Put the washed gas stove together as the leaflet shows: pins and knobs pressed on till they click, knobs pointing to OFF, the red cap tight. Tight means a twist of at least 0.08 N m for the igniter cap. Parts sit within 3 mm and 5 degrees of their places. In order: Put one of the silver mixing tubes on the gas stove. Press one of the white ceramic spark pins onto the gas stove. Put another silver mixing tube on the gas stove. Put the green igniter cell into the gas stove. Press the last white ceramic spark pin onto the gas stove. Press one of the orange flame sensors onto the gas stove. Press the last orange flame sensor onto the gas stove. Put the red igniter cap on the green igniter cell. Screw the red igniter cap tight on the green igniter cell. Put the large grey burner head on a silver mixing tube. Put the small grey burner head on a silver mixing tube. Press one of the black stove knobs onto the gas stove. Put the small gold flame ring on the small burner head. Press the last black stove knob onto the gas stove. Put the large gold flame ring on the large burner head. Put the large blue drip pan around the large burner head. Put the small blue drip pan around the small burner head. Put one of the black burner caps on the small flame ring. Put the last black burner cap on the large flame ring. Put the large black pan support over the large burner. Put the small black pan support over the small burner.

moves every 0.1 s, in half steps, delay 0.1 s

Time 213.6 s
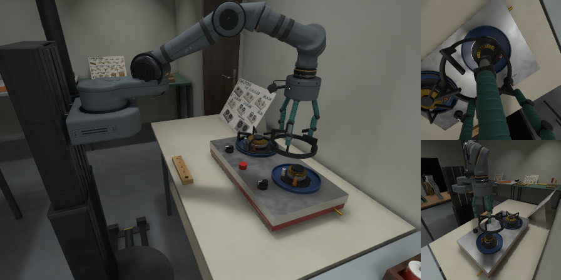C527 R575587420499600500545501411096e518500432

R518582470e525558477
R507582490
R500564500
R497540503
R497518503
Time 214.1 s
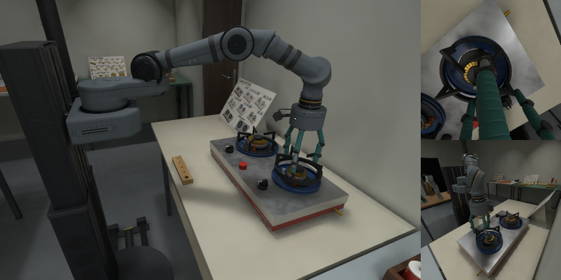C527 R577606416500600500545500411096e523512429

hold
hold
hold
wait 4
R501502501
R501508501503500500500
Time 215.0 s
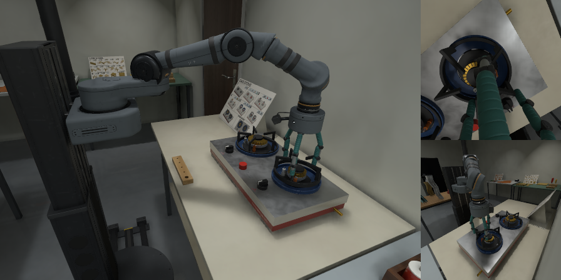C527 R577607416500600500545500411096e523513429

R500512500
R501512499
R499512499
R499512501
R500508500
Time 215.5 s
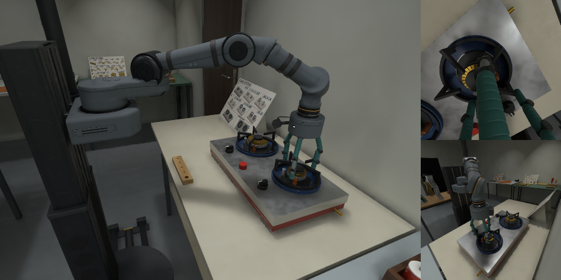C527 R577611416500600501545501411096e524515428

R500502500
hold
hold
R500502500501500499510
hold
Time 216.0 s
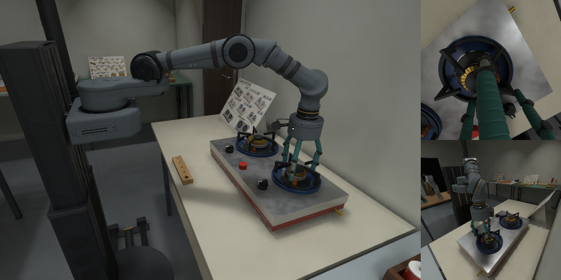C527 R577613416500600500545500411097e524516429

hold
hold
hold
hold
R497484500
R497464500
